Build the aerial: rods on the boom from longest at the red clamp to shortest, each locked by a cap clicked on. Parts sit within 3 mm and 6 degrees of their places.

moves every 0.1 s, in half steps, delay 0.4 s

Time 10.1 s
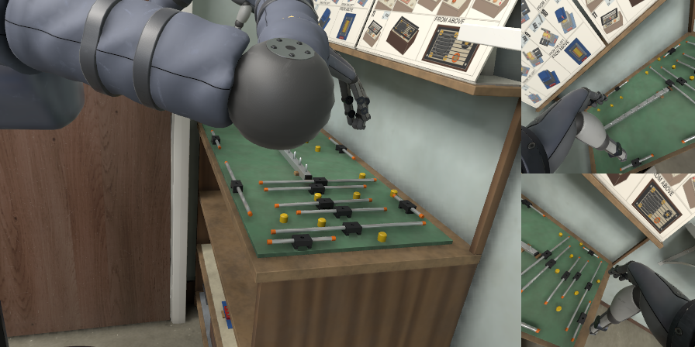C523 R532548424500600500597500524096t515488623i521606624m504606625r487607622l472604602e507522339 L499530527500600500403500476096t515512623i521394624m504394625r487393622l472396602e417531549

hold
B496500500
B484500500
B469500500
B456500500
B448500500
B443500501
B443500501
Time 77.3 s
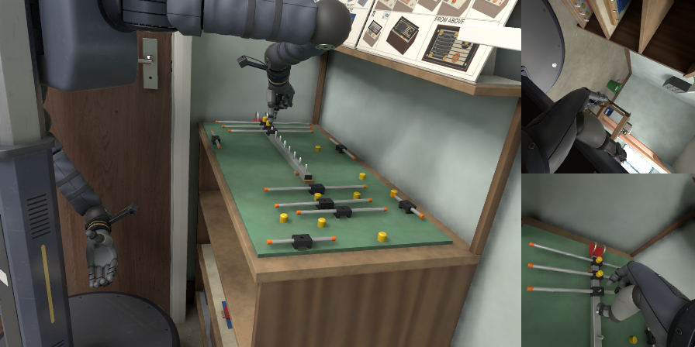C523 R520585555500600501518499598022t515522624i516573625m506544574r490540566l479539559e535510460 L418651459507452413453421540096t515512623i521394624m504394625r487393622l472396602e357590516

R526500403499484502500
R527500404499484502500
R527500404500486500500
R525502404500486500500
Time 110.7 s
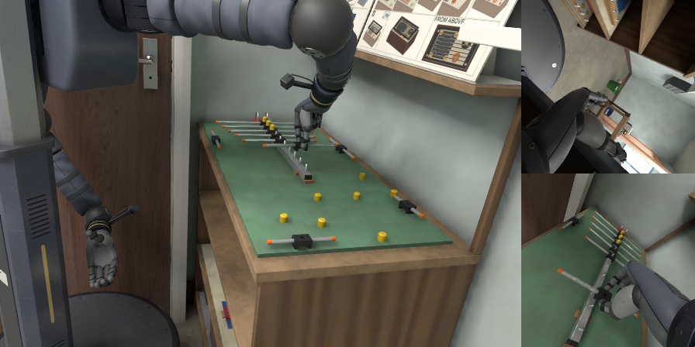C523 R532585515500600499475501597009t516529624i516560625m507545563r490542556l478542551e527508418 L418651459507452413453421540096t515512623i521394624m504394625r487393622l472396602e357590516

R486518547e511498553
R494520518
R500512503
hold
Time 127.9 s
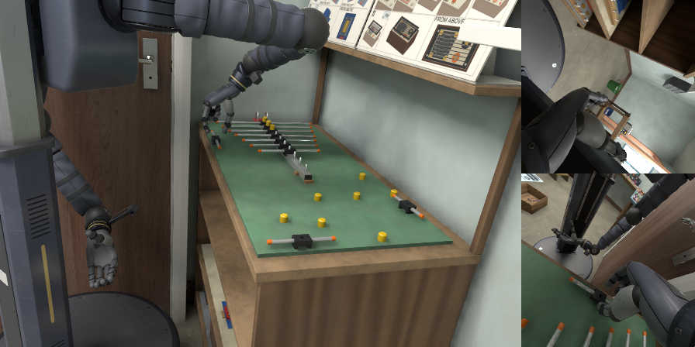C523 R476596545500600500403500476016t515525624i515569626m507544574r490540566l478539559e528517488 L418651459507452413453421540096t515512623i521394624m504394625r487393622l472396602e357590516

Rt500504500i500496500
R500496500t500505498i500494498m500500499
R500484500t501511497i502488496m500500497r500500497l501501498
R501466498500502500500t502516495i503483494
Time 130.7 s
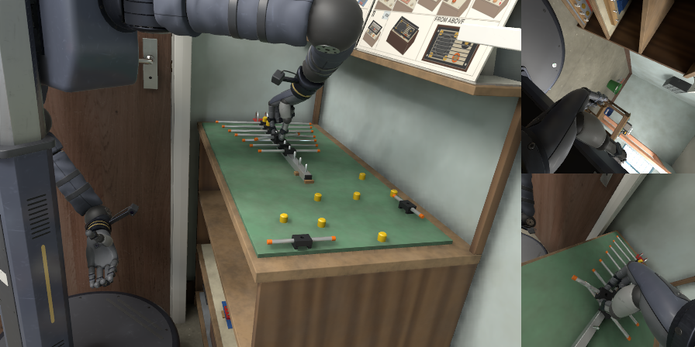C523 R523585518499600500453499588008t515530624i516562625m507545563r490542556l478542551e530509426 L418651459507452413453421540096t515512623i521394624m504394625r487393622l472396602e357590516

R521518488498518499500t503517495i502485495m500500499r500501500
R509520494
R503512500500502500500
hold
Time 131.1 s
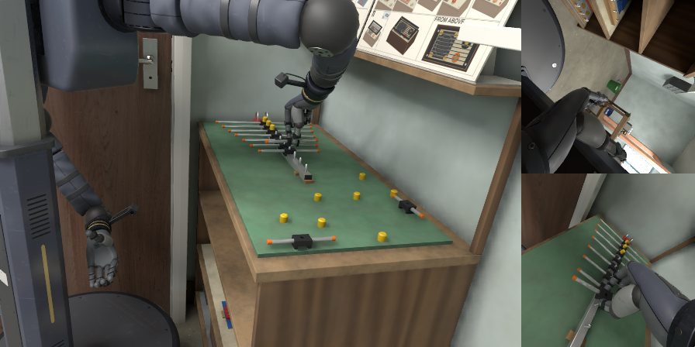C523 R532587513500600500474500596008t515530624i516562625m507545563r490542556l478542551e527509419 L418651459507452412453421540096t515512623i521394624m504394625r487393622l472396602e357590516

hold
hold
R498500499
R498502499501498498500
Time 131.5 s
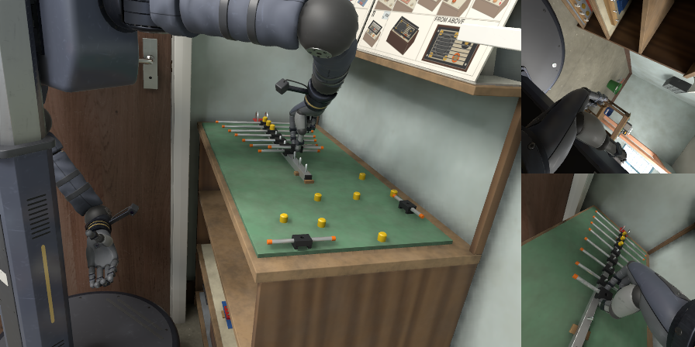C523 R532589513500600500475500597008t516530624i516562625m507545563r490543556l479542551e527510419 L418651459507452413453421540096t515512623i521394624m504394625r487393622l472396602e357590516

R498504499
R498506499
R498510499
R500510500
R499510502
R499510502
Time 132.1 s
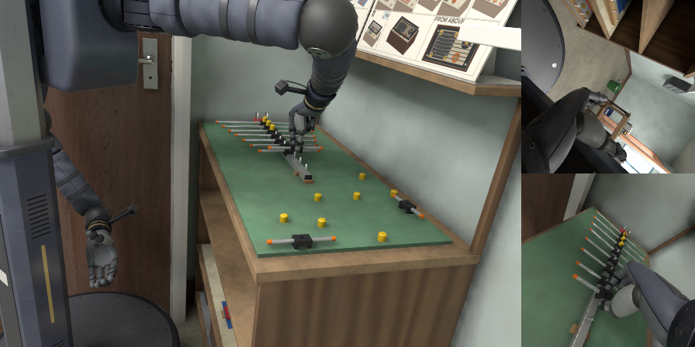C523 R532590513501600501474500597008t516530624i516562625m507545563r490543556l479542551e527510419 L418651459507452413453421540096t515512623i521394624m504394625r487393622l472396602e357590516

R500508500
R500508500
R498510499
R498510499
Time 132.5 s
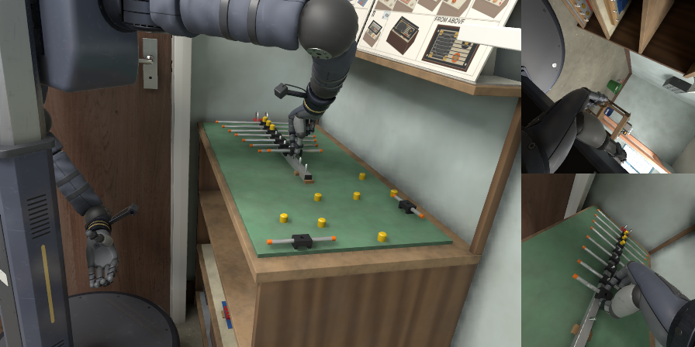C523 R532592513501600501474500597008t516530624i516562625m507545563r490543556l479542551e527510420 L418651459507452413453421540096t515512623i521394624m504394625r487393622l472396602e357590516

R500510500e505494506
R500510500
R500506500
hold
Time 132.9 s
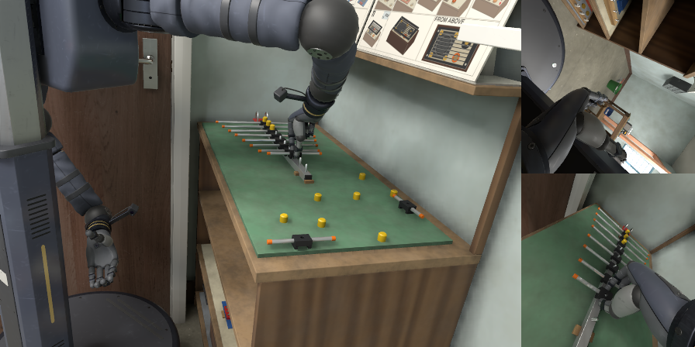C523 R532594513500600500474500597008t516530624i516562625m507545563r490543556l479542551e528511421 L418651459507452413453421540096t515512623i521394624m504394625r487393622l472396602e357590516

hold
R500500500t501509498i501492498
R500498500t500499500i500499500
Rt500498500i500501500
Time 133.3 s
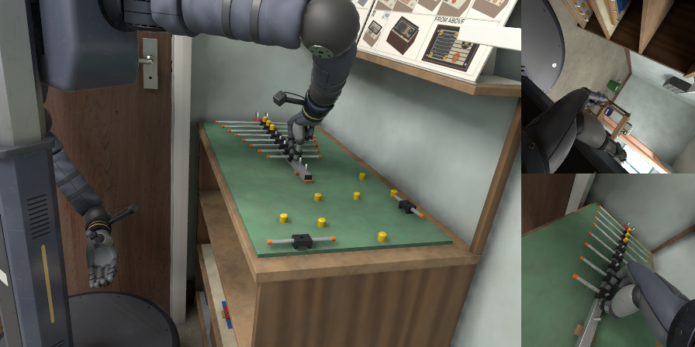C523 R532596513501600501474500597008t516530624i516562625m507545563r490543556l479542551e528510422 L418651459507452413453421540096t515512623i521394624m504394625r487393622l472396602e357590516

Rt500497500i500502500
R500494500t500497500i500503500
R500488500t500493500i500509500m500500502r500499502l500499501
R500476500t500495500i500507500m500497504r500499504l501497503
R501466496m500498507l501498505
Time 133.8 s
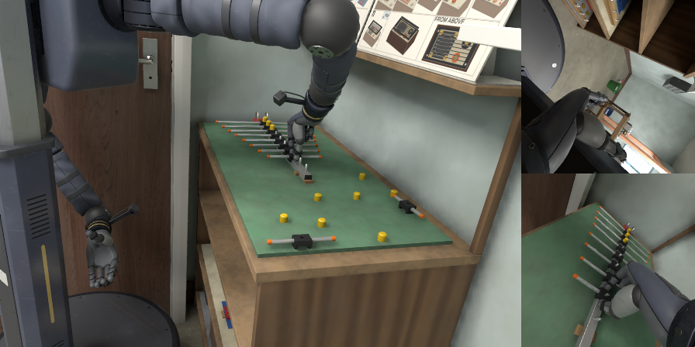C523 R532596513501600500474500597012t515527625i515564626m507545563r490543556l479542551e528510421 L418651459507452413453421540096t515512623i521394624m504394625r487393622l472396602e357590516

R499460474m499499507r500499506l500499504
R497460446m499500506r500499505
R497472419m500501504r500499505l500500502
R497488404m500500502r500500502
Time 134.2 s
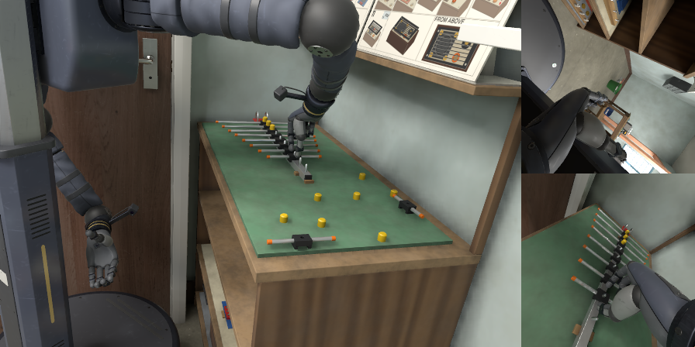C523 R532590512501600501474500597020t515522625i515572626m507543568r490542560l479539555e527509419 L418651459507452413453421540096t515512623i521394624m504394625r487393622l472396602e357590516

R495498400m500501502r500500501l501500502e432514419
R497500402r500500501
R497500402l500500502
R497500399499502502500
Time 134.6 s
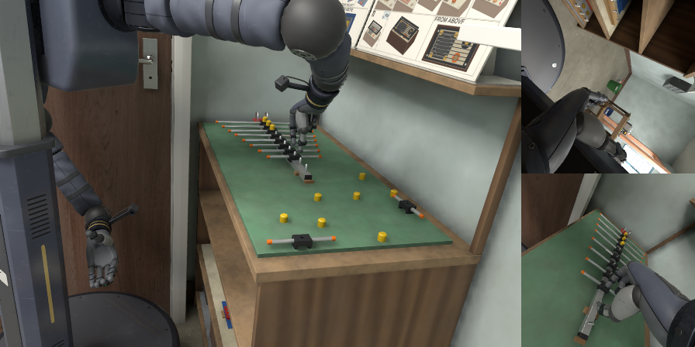C523 R531585494501600501475500597021t515522625i515572626m506543573r490540565l478539557e517510403 L418651459507452413453421540096t515512623i521394624m504394625r487393622l472396602e357590516

R497500399l500500501
R497502399e422508451
R498500400e426514462
R499500403
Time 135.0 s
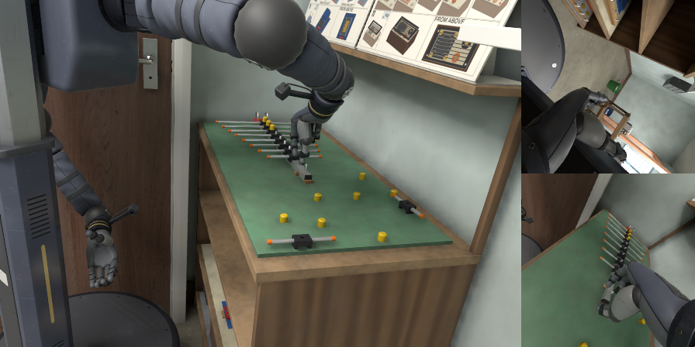C523 R530585472500600501475499597021t515522625i515572626m506544574r490540566l478539559e501512388 L418651459507452413453421540096t515512623i521394624m504394625r487393622l472396602e357590516

R497500402
R497500399
R497500399
R498500400499502502500
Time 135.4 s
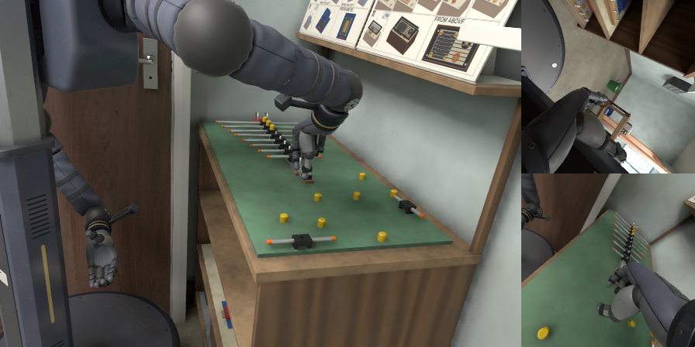C523 R530585453500600501475499597021t515522625i515572626m506544574r490540566l478539560e484514379 L418651459507452413453421540096t515512623i521394624m504394625r487393622l472396602e357590516

R498502400
R497504404
R499516420
R499528440
